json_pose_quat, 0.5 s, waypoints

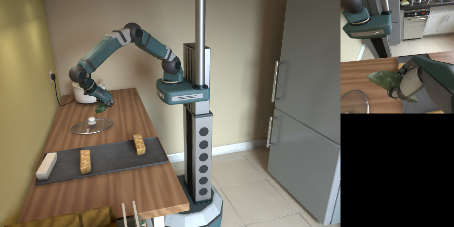R 467 213 234, 3 -66 -75, -85 37 -37, 24, tips 14 19 124, 15 72 125, 6 45 63. Base. Camera 437 1579 711, -20 -90 -38, -97 24 -4
{"arm": {"position": [0.467, 0.213, 0.234], "rotation": [0.159, 0.461, -0.813, 0.318], "gripper": 0.024, "thumb": [0.014, 0.019, 0.124], "index": [0.015, 0.072, 0.125], "middle": [0.006, 0.045, 0.063]}, "base": [0.000, 0.000, 0.000]}

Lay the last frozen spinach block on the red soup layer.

{"arm": {"position": [0.482, 0.108, 0.243], "rotation": [0.158, 0.185, -0.905, 0.348], "gripper": 0.009, "thumb": [0.016, 0.039, 0.120], "index": [0.017, 0.052, 0.121]}}
